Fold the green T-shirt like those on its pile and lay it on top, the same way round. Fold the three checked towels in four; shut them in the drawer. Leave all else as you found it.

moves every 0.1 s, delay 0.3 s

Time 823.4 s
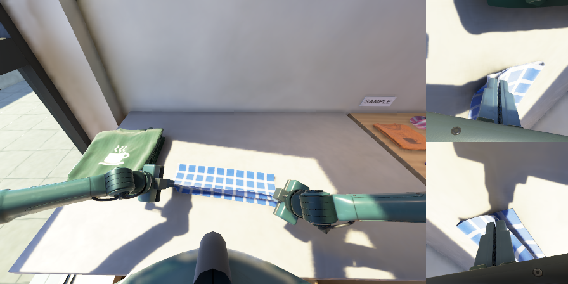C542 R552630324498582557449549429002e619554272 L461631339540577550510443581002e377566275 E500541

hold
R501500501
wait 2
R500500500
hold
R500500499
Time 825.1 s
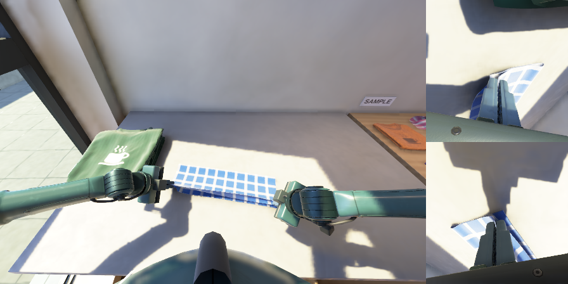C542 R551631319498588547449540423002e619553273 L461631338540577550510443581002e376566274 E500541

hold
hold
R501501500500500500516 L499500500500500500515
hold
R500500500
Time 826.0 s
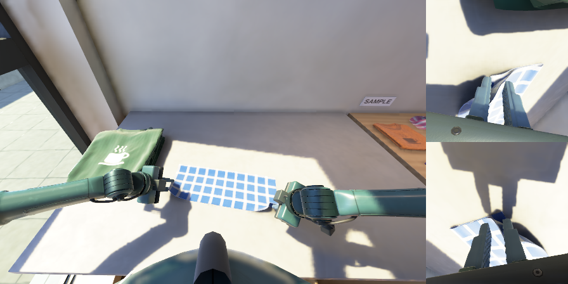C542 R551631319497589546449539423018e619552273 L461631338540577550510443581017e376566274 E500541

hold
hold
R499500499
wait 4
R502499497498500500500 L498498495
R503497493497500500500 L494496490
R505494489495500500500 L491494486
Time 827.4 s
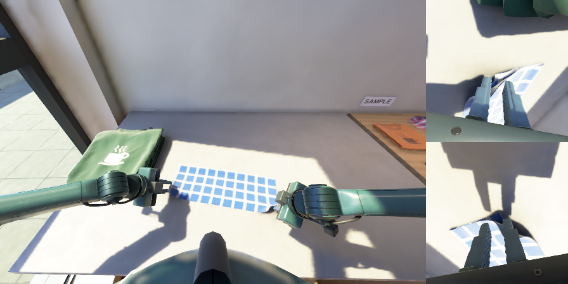C542 R552629316497591541449534421018e621550270 L458629333540577550510443581017e373564269 E500541

R501485499497500500507 L501486493495500500507
R501482499497500500500 L503483493495500500500
R500481499496500500507 L503481494495500500507
R500480499496500499500 L505479495494500500500
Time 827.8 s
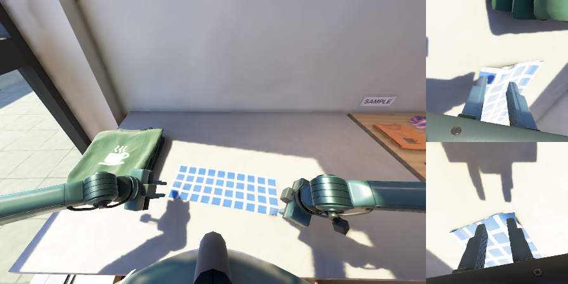C542 R554624313497594534449528419032e622547268 L456623329540579547510446583032e371560267 E500541

R500478500497500500505 L507478496494500500505e501490508
R501479500497500500500 L509479496495500500500e502490510
R501481500 L509481497496500500500
R500485500498500500500 L508485499497500500503
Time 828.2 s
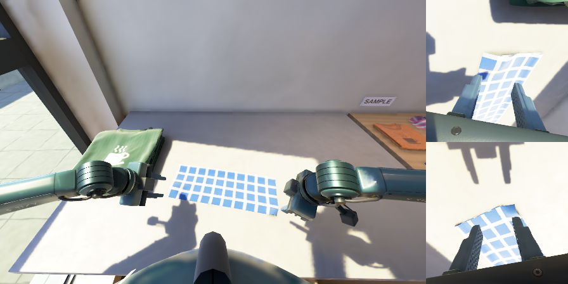C542 R554616313497596529449524417046e623543268 L458615326540582540510453588046e371557269 E500541

R500489500 L506489500498500500500
R500495500 L503494500
R500498500500500500503
hold
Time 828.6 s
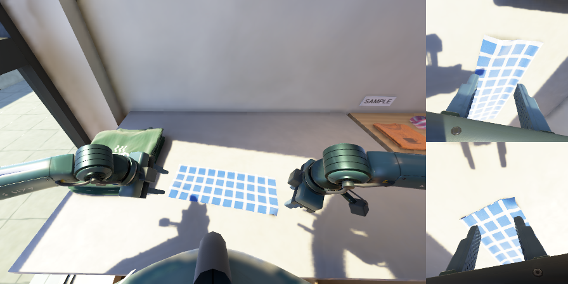C542 R554608313497596526449521417047e623541267 L461608325539585536510457590050e372555273 E500541

R500500500
hold
hold
hold
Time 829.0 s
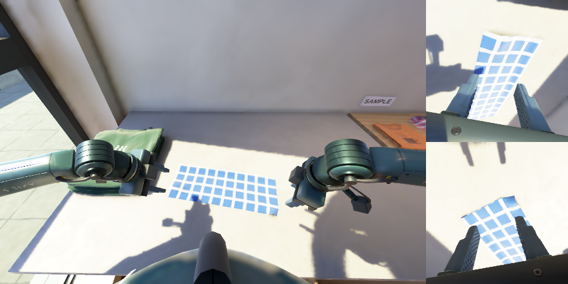C542 R554607313497596526449521417050e623540267 L462607325539585536510458590050e372554273 E500541

hold
hold
L500501500
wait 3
R499500500499504500500 L501499501499502500500
R498500501498508501500 L502499502497503501500
R498500502498513501500e495497509 L502499503496504502500
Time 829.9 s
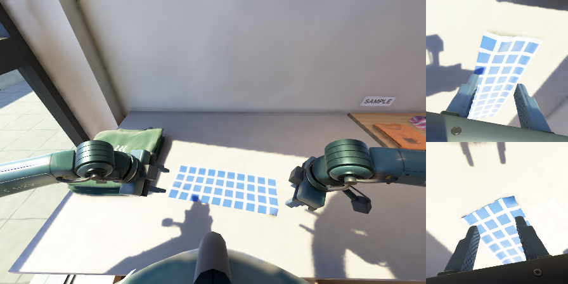C542 R554607313497596526449521417050e623540267 L461607325539585536510458590050e372555273 E500541

R498500503497516502503 L503500504495506503503
R497500503497518502500 L503500504495507503500
R496500502496519502500 L504500504495507503500
R496500502497519502500 L504499504495507503500
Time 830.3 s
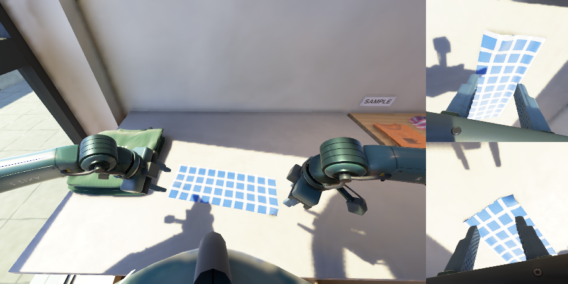C542 R553607313499597524438519424050e622541269 L462607326539587530515462591051e373555275 E500541

R496500502497519502500 L504499504495506503500
R496500502497519502500 L504500504495506503500
R496500502497518502503 L504500504495507503503
R496500501496518502500 L504500504495507503500
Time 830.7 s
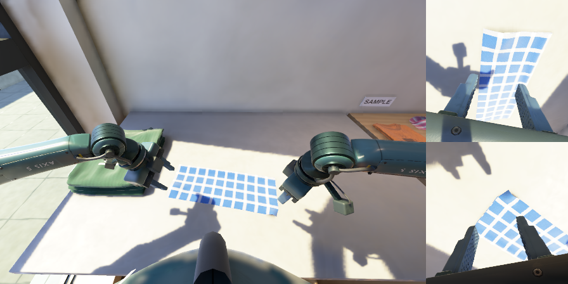C542 R551608314502598519417512446053e619541275 L464607328537591519527470592053e377554281 E500541

R496500502496518502500 L504500504495507503500
R495500502497518502500 L504500503495507503500
R495500502497519502500 L505500504495506503500
R495500501497519502500e495497507 L505500504495506503500e507500509
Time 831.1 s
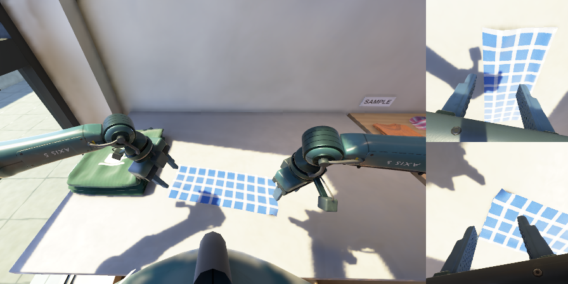C542 R549607315504599513405508470056e616541278 L466608329534594508537479590056e382554287 E500541

R495501501497518502500e495496507 L505500504495507503503e512498513
R495500502497518502503 L505500504495507503500
R495500502496518502500 L505499504495507503500
R494500501497518502500 L504500504495506503500
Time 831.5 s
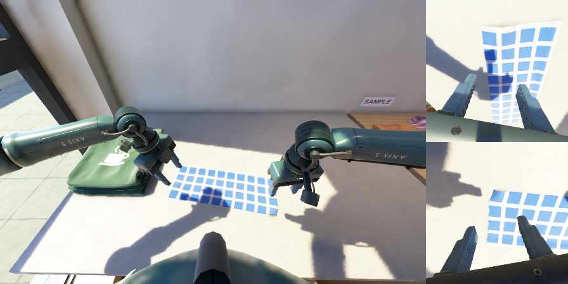C542 R547607315504600508400504496056e614540281 L468607331530595498547487587059e387553292 E500541

R494500501497519502500 L504500504495506503500
R494500501497519502500 L505500504496507503500
R494500502497518502503 L505500505497507503503
R494500502499518502500 L506500505498507502500
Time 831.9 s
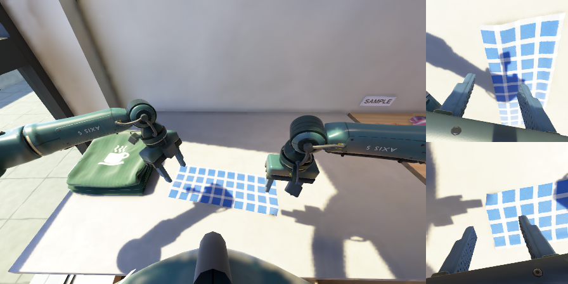C542 R545607316503600503402502520059e613540283 L469607333525596490554494584059e391552296 E500541

R495500502500519501500 L506500505500508501500
R495501501500519500500 L506500506501508501500
R494501502500519500500 L506501507501508501500
R494501502500519500500 L506501507501508501500
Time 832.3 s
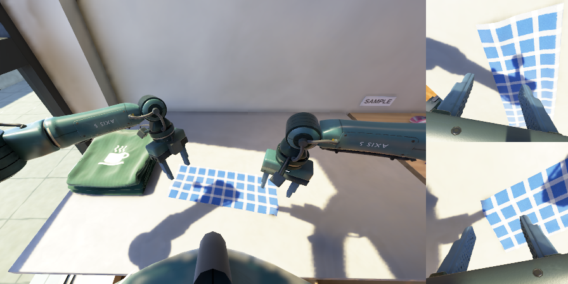C542 R543607317500600500411500546062e611541285 L472607334521596484563500578062e398552300 E500541

R495500502500519500503 L506500507501507500503
R494500502500519500500e496496505 L507500507501507500500
R494501502500518500500e494497505 L507501507501508501500
R494501502500518500500 L507501507502508501500
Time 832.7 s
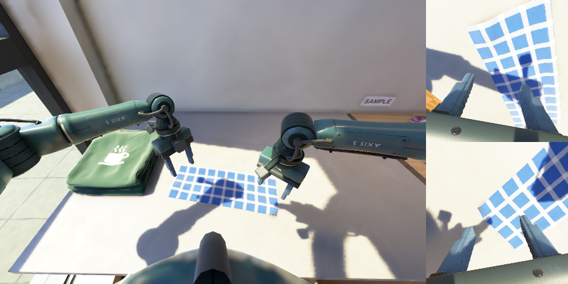C542 R540607317500600500427500569062e609542287 L474607337517597483572500570062e402552303 E500541

R494501502500519500500 L507501507502508500500
R493501502500519500500 L508501507501508500500
R493501502500519500503 L507501507501507501503
R493502502500519500500 L508501506501507501500
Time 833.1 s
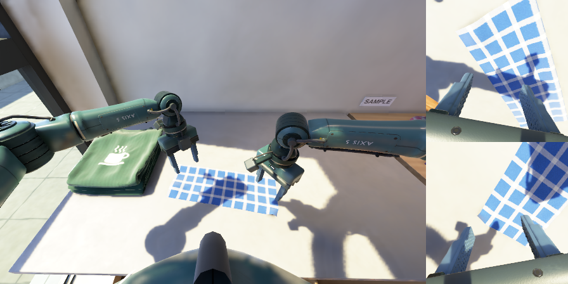C542 R538608318500600500452500588065e607542289 L477608340514597483580499560065e408552306 E500541

R493502501500519500500 L508502506501508501504
R493501501500519500500 L508502506501508500500
R493501502500519500500 L508502506501508500500
R493502502500518500500 L508502505501508501500
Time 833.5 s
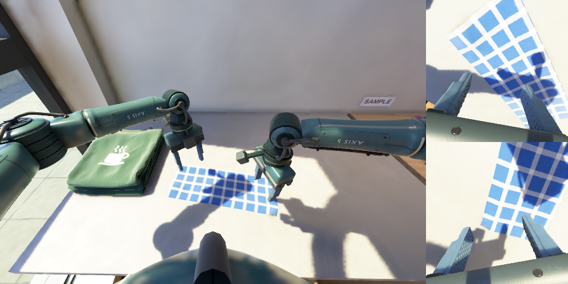C542 R535609319500600500478500598068e604543291 L481608343511598482586499551069e414552308 E500541

R493502501500518500503 L508502505501508501500
R493502501500519500500 L508501505501507500500
R492502502500519500500 L508501504501507500503
R492502502500519500500e494498505 L509502504501508501500
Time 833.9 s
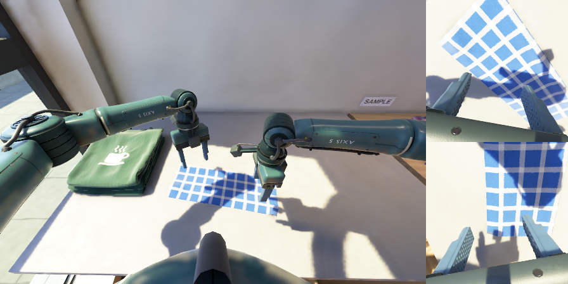C542 R532609320500600500502500600068e602544293 L484609345508598482591500541069e418552309 E500541

R492502502501519500500 L509502503501507501500
R492502502501519501500 L509502503501507500500
R491502502501518501500 L508502503501507500500
R491503502501518501500 L509504503501507500500
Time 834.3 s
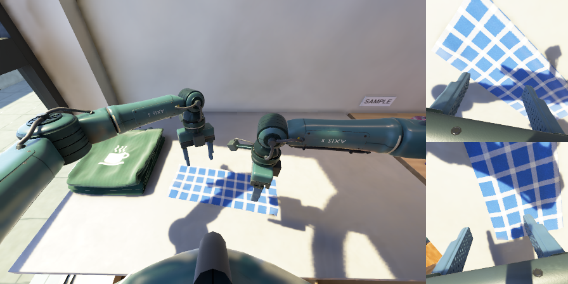C542 R529610321500600500530500595071e600544295 L487609347506598483595500531072e424551311 E500541

R490504502501519500500 L509504503501506500500
R490505502500519500500 L510505502501506500500
R490505502500519501503 L510505502501506500500
R490505502501519501500 L510505502500507500500
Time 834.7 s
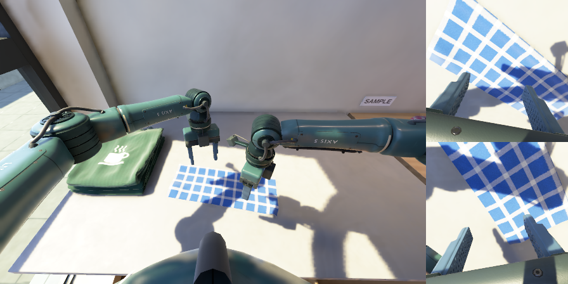C542 R524611322500600502557499582071e596545298 L492611348504599483598500520072e430551312 E500541

R490505502501519501500 L510505503500507500500
R490506502501518500500 L510506502501507499500
R490506502501518500500 L510507502501506499500
R489507502501519500500 L510507502501506500500
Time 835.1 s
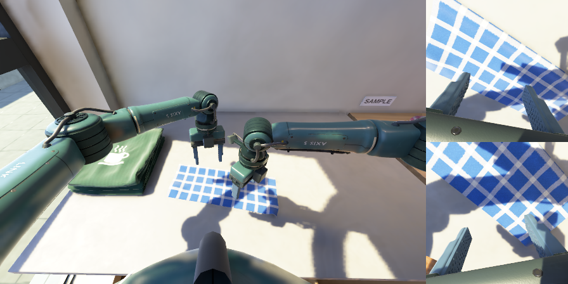C542 R521613322499600502576499565074e594547299 L495612349502599483599500512072e434552312 E500541

R489507503501519501500 L511507502501507500500
R489507502501519501500 L510507502501507500500
R489507502501519501500 L510507502500506500500
R488507502501519500500e488503505 L511507501500506500500
